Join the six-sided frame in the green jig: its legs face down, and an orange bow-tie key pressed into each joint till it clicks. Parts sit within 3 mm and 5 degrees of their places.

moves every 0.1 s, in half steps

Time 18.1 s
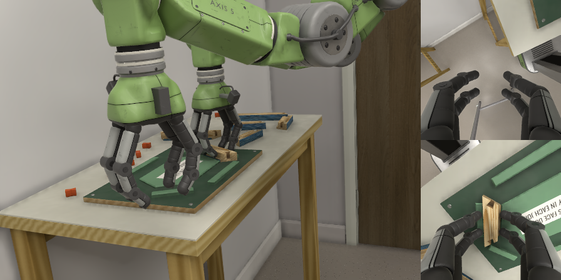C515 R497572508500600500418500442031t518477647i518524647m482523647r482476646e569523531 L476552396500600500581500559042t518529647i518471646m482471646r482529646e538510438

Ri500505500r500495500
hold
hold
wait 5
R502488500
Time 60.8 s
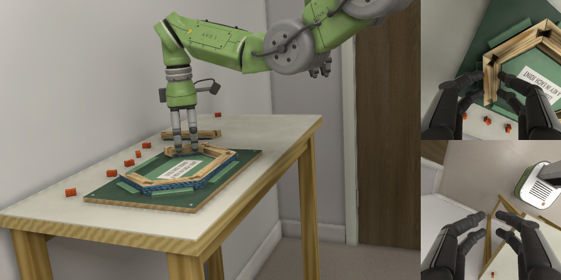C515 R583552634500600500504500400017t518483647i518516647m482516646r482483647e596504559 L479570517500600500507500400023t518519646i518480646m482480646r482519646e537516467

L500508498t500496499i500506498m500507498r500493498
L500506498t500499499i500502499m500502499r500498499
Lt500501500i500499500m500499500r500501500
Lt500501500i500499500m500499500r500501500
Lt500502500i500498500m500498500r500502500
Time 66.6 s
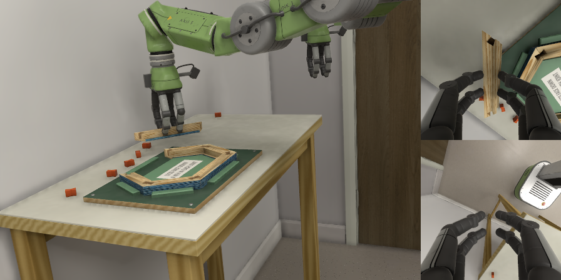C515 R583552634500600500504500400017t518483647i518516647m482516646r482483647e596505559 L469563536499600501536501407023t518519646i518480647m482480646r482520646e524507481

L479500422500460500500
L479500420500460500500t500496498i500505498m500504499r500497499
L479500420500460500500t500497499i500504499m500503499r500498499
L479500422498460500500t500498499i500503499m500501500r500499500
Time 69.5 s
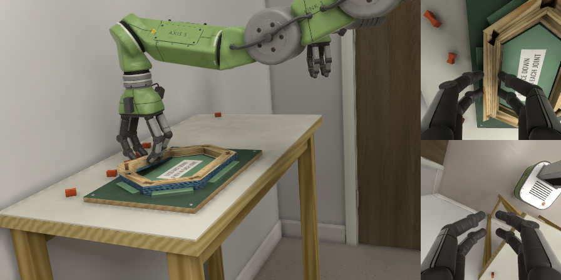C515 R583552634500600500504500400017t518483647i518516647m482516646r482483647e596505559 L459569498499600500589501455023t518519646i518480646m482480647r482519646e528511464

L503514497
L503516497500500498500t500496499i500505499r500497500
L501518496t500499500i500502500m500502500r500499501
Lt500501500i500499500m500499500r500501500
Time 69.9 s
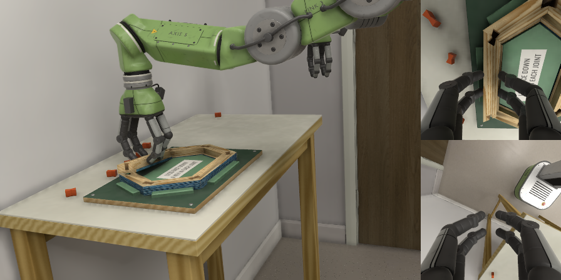C515 R583552634500600500504500400017t518483647i518516647m482516646r482483647e596505559 L459570498499600500589501455024t518520647i518480646m482480647r482519645e528511464

L503518497t500501500i500498500m500498500r500501501
Lt500502500i500498500m500498500r500503501
Lt500503500i500498500m500498500r500504502
Lt500506500i500494500m500494500r500508503
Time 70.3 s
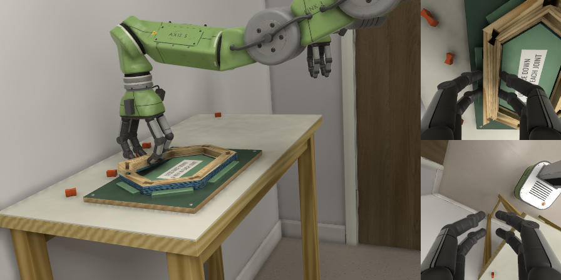C515 R583552634500600500504500400017t518483647i518516647m482516646r482483647e596505559 L459570498499600499589500455029t518522647i518477646m482477647r482519643e528511464

Lt500507500i500494500m500493500r500512503
Li500495500r500515504
Lm500497500r500516504
Lr500505502
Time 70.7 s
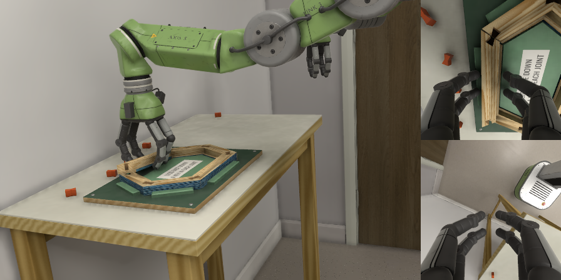C515 R583552634500600500504500400017t518483647i518516647m482516646r482483647e596505559 L459572498500600500589500455040t518528647i518473646m482471647r482534647e528511464

Li500498500r500498500
Li500498501r500495500
Li500498501r500496499
hold
hold
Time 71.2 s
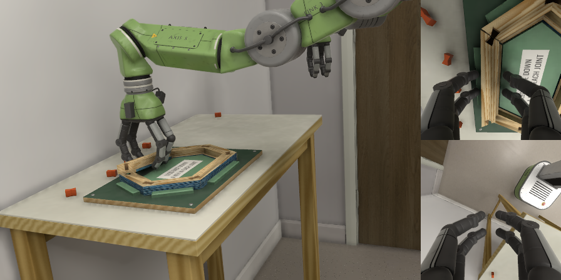C515 R583552634500600500504500400017t518483647i518516647m482516646r482483647e596505559 L459572498500600500589500455042t518529647i518470647m482471647r482529647e528511464

L500496500i500501500
L501492502498500500500
L505488512494498500500
L510488519490498499500
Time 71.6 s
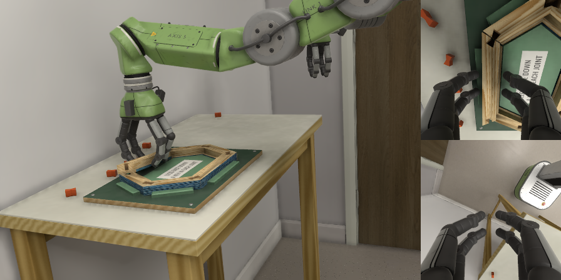C515 R583552634500600500504500400017t518483647i518516647m482516646r482483647e596505559 L459571498500600499589499455042t518529647i518471647m482471647r482529646e528511465

L511492523486500498500
L509496523486500498500t500497500i500503500m500503500r500498500
L506498516490500499500t500495500i500506500m500505500r500496500
L506500510494500499500m500505500
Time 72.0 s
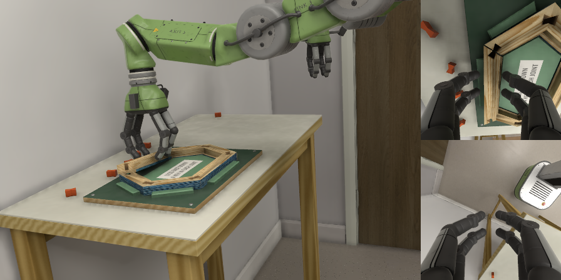C515 R583552634500600500504500400017t518483647i518516647m482516646r482483647e596505559 L461570503501599489589494456037t518526647i518473647m482473647r482527646e526508469

L505500503t500495500i500506500m500505500r500496500
Lt500495500i500505500m500505500r500496500e498506501
Lr500496500
Lm500503500r500496500
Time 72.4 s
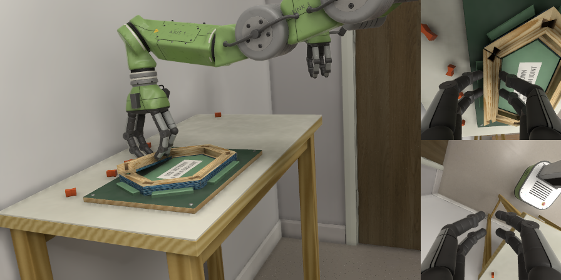C515 R583553634500600500504500400017t518483647i518516647m482516646r482483647e596505559 L461570504501599488589493456026t518521647i518479647m482478647r482523646e525509470

Lt500495498i500508497m500507497r500494498
Lt500490496i500515494m500514495r500488496
Lt500489496i500516494m500515495r500487495
Lt500491497i500514495m500512496r500489496
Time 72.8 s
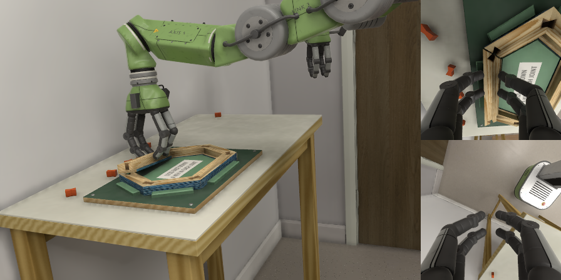C515 R583552634500600500504500400017t518483647i518516647m482516646r482483647e596505559 L461570504501599488589493456022t518519646i518481646m482481646r482520645e525509470

Li500513496m500510497
Lt500492497i500512496r500490497
L500498498m500509497r500491497
L500494498i500511496
L500490498502500500500
L501486496506500500500
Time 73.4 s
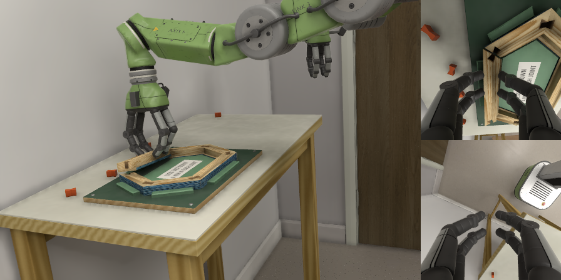C515 R583552634500600500504500400017t518483647i518516647m482516646r482483647e596505559 L461568504501599489589494456022t518519646i518481646m482481646r482520645e525509470

L501484496510500501500
L501488496513498499500
L499492498511498499500
L499496498508500500500
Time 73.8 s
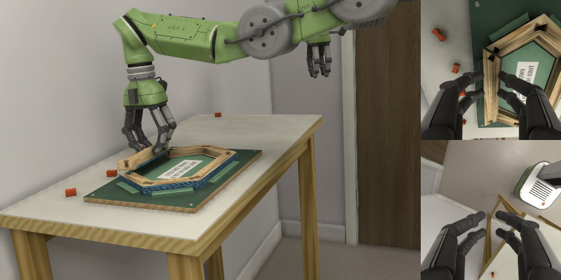C515 R583552634500600500504500400017t518483647i518516647m482516646r482483647e596505559 L461566504502600497590497456022t518519646i518481646m482481646r482520645e526508468

L499498498506500500500
hold
hold
L502498499
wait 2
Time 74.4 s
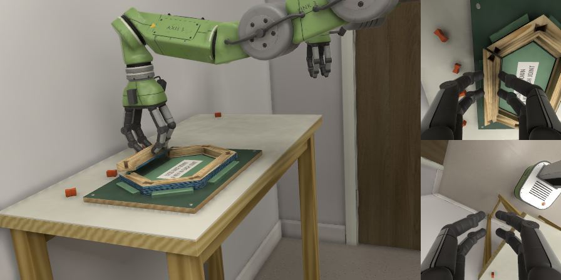C515 R583552634500600500504500400017t518483647i518516647m482516646r482483647e596505559 L461566504502600499590497456022t518519646i518481646m482481646r482520645e526509467

hold
L502502499
L502506499
L505508497
L505510497
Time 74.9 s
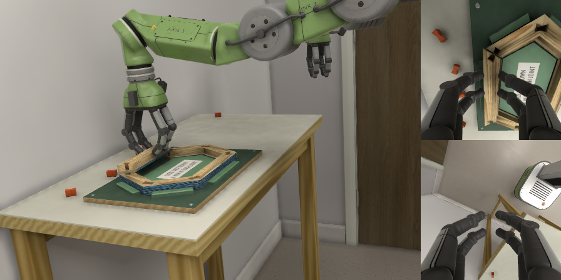C515 R583552634500600500504500400017t518483647i518516647m482516646r482483647e596505559 L461567504502600499590498456022t518519646i518481646m482481646r482520645e527509467

L505512497
L505510497
L503510497
L501510496
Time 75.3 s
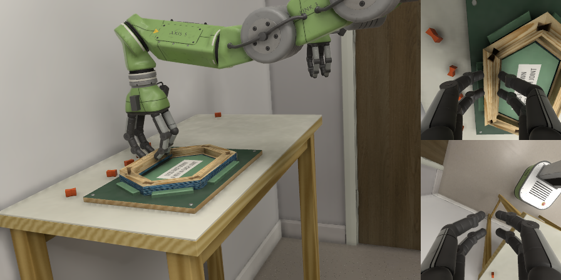C515 R583552634500600500504500400017t518483647i518516647m482516646r482483647e596505559 L462570504502600499590497456022t518519646i518481646m482481646r482520645e527510467

L500508498
L500508498t500494498i500509497m500507498r500493498
Lt500498499i500503499m500503499r500497499
L500502498t500501500i500499500m500499500r500501500
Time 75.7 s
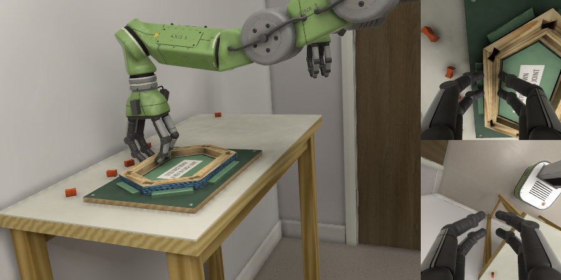C515 R583552634500600500504500400017t518483647i518516647m482516646r482483647e596505559 L461572504502600499590497456023t518520646i518481646m482481646r482520646e527511467

Lt500501500i500499500m500499500r500501500
Lt500502500i500498500m500498500r500502500
Lt500502500i500498500m500498500r500502500
Lt500506500i500493500m500493500r500506500
Lt500506500i500490500m500493500r500506500
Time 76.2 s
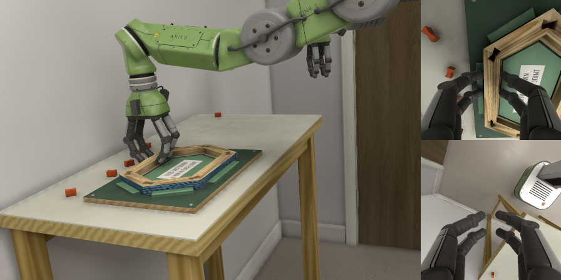C515 R583552634500600500504500400017t518483647i518516647m482516646r482483647e596505559 L461572504502600499590498456029t518523646i518478646m482478646r482524646e527511467

Li500489501r500505501
Li500491501m500496501
Lt500501501i500495501
Li500501500
Lt500501500i500503500m500497501
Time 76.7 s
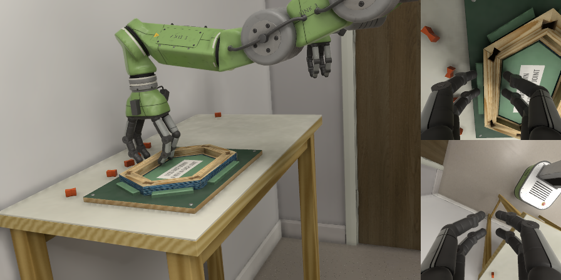C515 R583552634500600500504500400017t518483647i518516647m482516646r482483647e596505559 L462572504502600499590498456045t518529647i518468647m482472647r482529647e527511467

Lm500499500
Li500502500
L502496499
L502488499
L500478498500502500500
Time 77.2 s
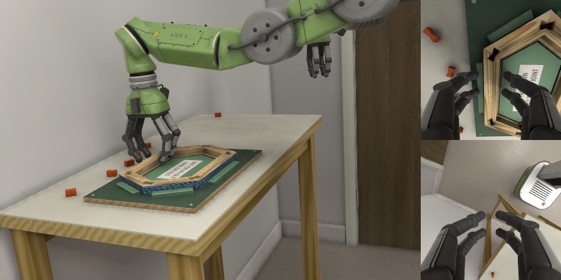C515 R583552634500600500504500400017t518483647i518516647m482516646r482483647e596505559 L462570504502600499590498456043t518529646i518470647m482471647r482529647e527511467

L496470501502506500500
L486466505502510500500t500498500i500503500m500503500r500497500
L465474514500522502500t500492500i500509500m500509500r500491500
L444488525500532502500t500489500i500512500m500512500r500488500
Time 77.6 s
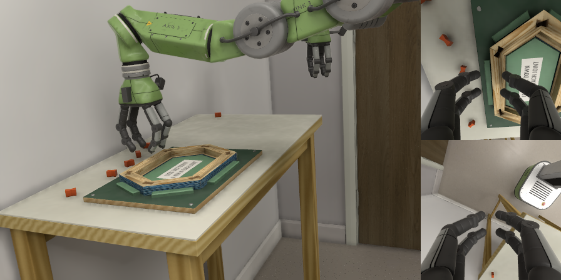C515 R583552634500600500504500400017t518483647i518516647m482516646r482483647e596505559 L456565506501600499584498445034t518525646i518475647m482476647r482524647e524508468

L430502532502538500500t500497500i500502499m500502499r500498499
L428508531502538500500t500493498i500512496m500512496r500488496
L442508524501534502500t500498500i500503500m500503500r500498500
L461506515503526503500t500496499i500506499m500506499r500495499
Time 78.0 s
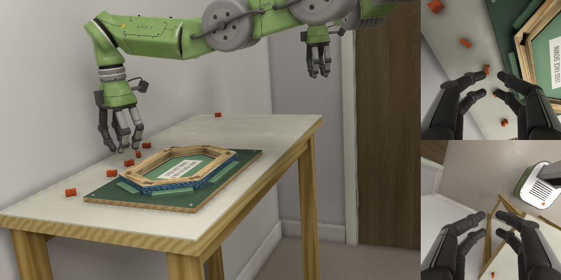C515 R583553634500600500504500400017t518483647i518516647m482516646r482483647e596505559 L443567513501600499567499426018t518518646i518484645m482484645r482516645e511504475

L484502506503514503500t500488496i500517494m500517494r500484494
L498500500501506502500t500500501i500500501m500499501r500500501
Lt500498500i500504499m500504499r500496499
Lt500505503i500491504m500491504r500509504
